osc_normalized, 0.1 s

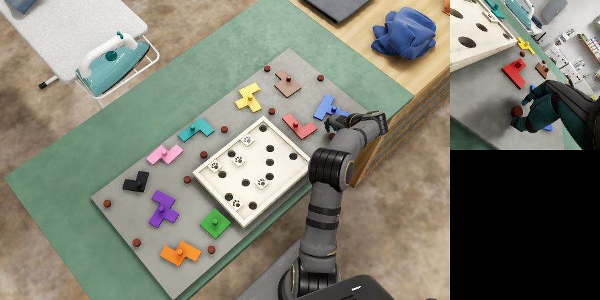R 345 -429 29, 0 0 -100, 100 -9 0, 18, tips 13 18 105, 13 61 105, 6 36 62. Base. Camera 5 283 1323, 36 -29 -89, -67 -75 -3

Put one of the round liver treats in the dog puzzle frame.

[0.001, 0.000, -0.007, 0.000, 0.000, 0.000, 0.75, 0.000, 0.000, 0.000, 0.000, 0.000, 0.000, 0.000, 0.000, 0.000, 0.000, 0.000, 0.000]
